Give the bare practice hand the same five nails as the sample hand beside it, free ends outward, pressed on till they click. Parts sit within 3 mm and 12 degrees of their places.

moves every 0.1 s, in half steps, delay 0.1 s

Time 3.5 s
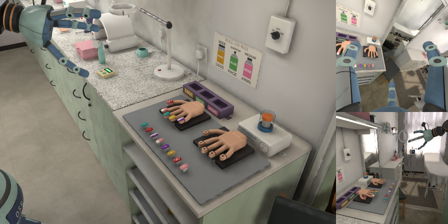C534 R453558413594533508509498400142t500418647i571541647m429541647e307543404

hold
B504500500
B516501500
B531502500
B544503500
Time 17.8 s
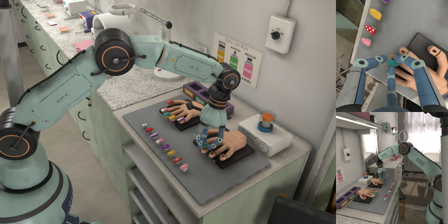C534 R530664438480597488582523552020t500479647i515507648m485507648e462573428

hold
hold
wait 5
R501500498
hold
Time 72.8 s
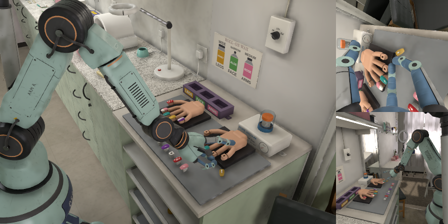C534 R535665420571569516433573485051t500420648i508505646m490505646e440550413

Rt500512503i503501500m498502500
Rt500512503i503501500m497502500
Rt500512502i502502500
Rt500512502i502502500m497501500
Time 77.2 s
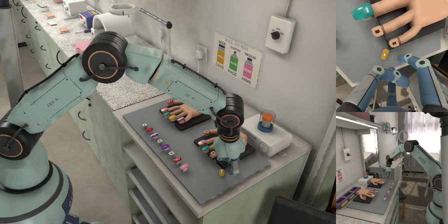C534 R547669417512598517595493471033t500528603i520512646m480511646e461569411

Rt500501499
hold
Rt500500501
hold
hold
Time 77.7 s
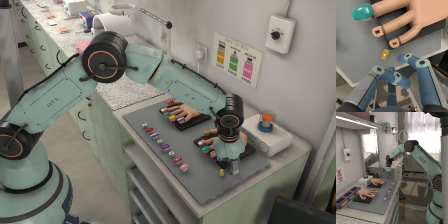C534 R547669417512598517595493470034t500529602i520512646m480511646e461569411

hold
Rt500500499i498498501m503499501
hold
Rt500500501i497499500
Rt500500501i497499501m503499501
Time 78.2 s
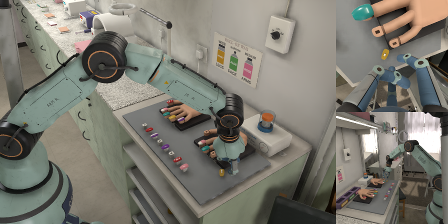C534 R547669417512598517595493470031t500528602i519510647m482510647e461569411

Ri497499500m503499500
Rm503498500
Rt500500499i498498500m502498500
Ri498498500m502498500
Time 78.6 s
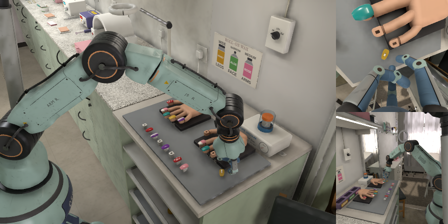C534 R547669417512598517595493470027t500528603i516509647m485509648e461569411

Ri497498500m503498500
hold
Ri497499500m503499500
Rt500500501i497499500m503498500
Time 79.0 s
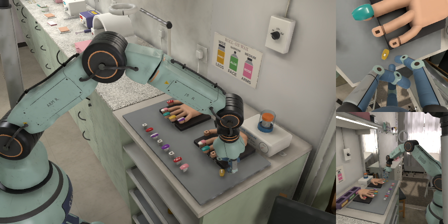C534 R547669417512598517595493470023t500529602i513507647m488507648e461569411

R500502500i497499500m503498499
R500512500500498500500t500500499i497498500m504498499
R500524500i497498500
R500528500500498500500i497498499
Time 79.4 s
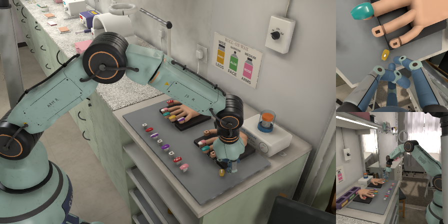C534 R546671417512598517596493471017t500528602i510506648m491505647e461569411

R500526500500498500500t500499500
R500520500
R500514500
R496508500t500499499
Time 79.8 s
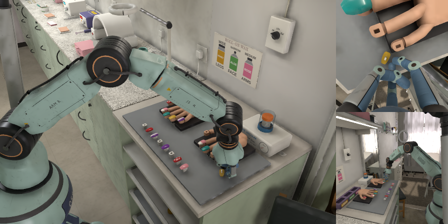C534 R547676417512598517596493472014t500528601i508505647m492505647e463572411

R491502500t500500499
R489498499t500500498
R489500499m501499500
R489500499t500501500
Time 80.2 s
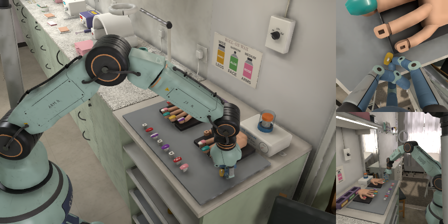C534 R545676417512598517596493472014t500527600i508504647m492505647e463571411

R490500497t500501500
R490500497t500499500
R489500499500498500500
R489500499500490500500
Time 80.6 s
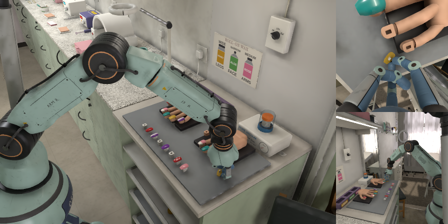C534 R542676416512598517596493472014t500527600i508504647m493504647e461569411

R490500497499484502500t500500499
R491500495499480502500t500500498
R493500496500480500500
R494500499500488500500
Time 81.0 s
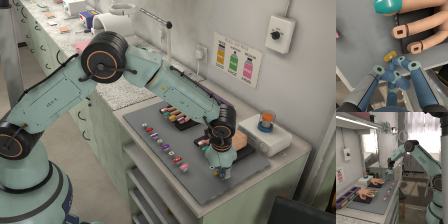C534 R540676416509598518599493484013t500527598i508504647m493504647e461569410

R498500499500496500500t500500501
R500500500t500501502
Rt500501501
Rt500500499
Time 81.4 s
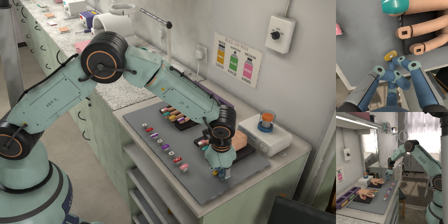C534 R540676416509598518599493488013t500527599i508504647m493504647e461569410

Rt500499500
Rt500499500
Rt500499499
hold
Rt500500499
hold
R503500499499504497500t500501501
R507500499500508496500t500501502
R505500503500516491500t500501501
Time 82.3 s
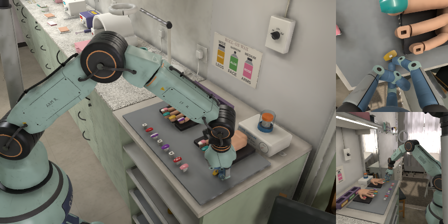C534 R540676416510598518599492486013t500527598i508504647m493504647e460568410

R502500505498524486500t500499499
R498500508498526483500t500499500m500500499
R498502508498528483500t500499500
R501502507498526486500t500500499
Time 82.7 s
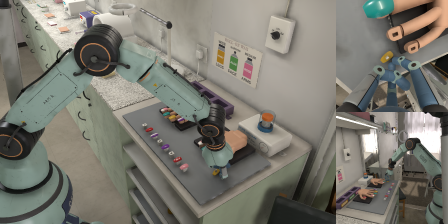C534 R541676417523596514593482469013t500526598i508504647m493504647e457565412

R501500507499522488500
R495502504499512493500
R494500503t500500501
R494500503500488500500
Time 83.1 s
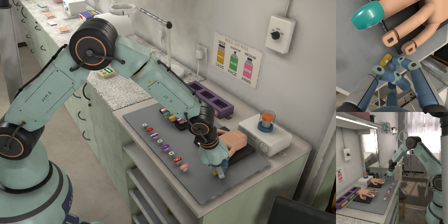C534 R541677418532594509587475457013t500527597i508504647m493504646e454562414

R491500504500476500500t500501502
R492500503500470500500t500501501
R494500503500470500500t500500499
R494502503500470500500t500499500
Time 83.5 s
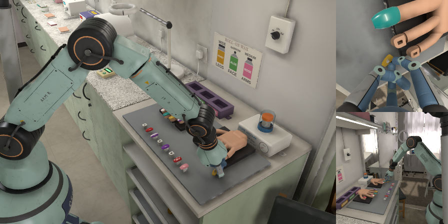C534 R539677419530594515593475473014t500527599i508504647m493504646e454561413

R495500502500470500500t500499500
R496500500500470500500t500500499
R493500501499470502500
R493500501500472500500t500500499m501500500
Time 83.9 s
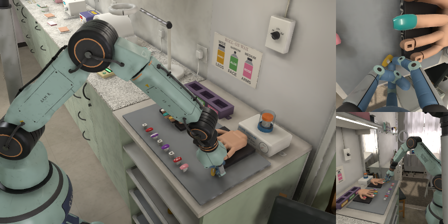C534 R538677419526594521597475495013t500527598i508504647m493504646e455562411

R495500502500472500500
R493500501500470500500t500500501
R494500499500470500500t500501502
R495500497500470500500t500501501
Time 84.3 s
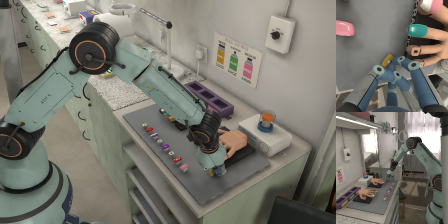C534 R536677419521594526595474517013t500527598i508504647m493504647e455563410

R494500499499472502500t500500499
R494500499499472502500t500499500
R494500499500472500500t500499500
R496500500500482500500t500499499
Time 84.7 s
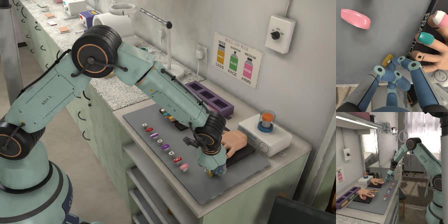C534 R535676419514594530589475537013t500527598i508504647m493504647e457564409

Rt500500499
hold
hold
Rt500501501
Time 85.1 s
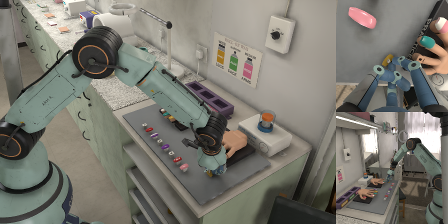C534 R534677419513594530587475542013t500527597i508504647m493504647e457565409

Rt500501502
Rt500501502
hold
Rt500499500
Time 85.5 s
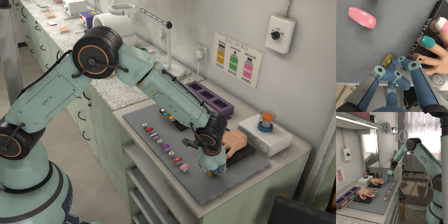C534 R534677419513594530587475542014t500527599i508504647m493504647e457565409

Rt500499500
hold
R498500499496494500500t500500499
R496500498489488499500
R496498500487486500500
R493498501487486500500
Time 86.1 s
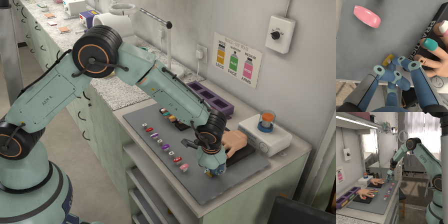C534 R534677419511596526584477548014t500527598i508504647m493504647e457564409

R494500499487486500500
R495500497487488500500t500500501
R494500499488488498500
R494500499488486498500t500499499
